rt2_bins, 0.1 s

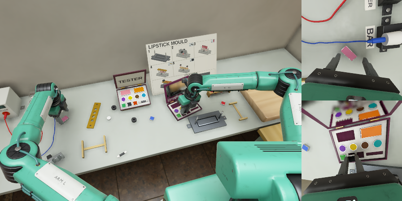R 570 -101 37, -3 12 -99, 22 -97 -12, 21. L 703 543 33, 0 1 -100, 96 -29 -1, 72. Base. Camera 56 218 886, 59 -15 -80, -25 -97 0

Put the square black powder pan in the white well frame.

0 128 128 128 128 128 128 215 127 129 128 128 128 103 89 128 128 128
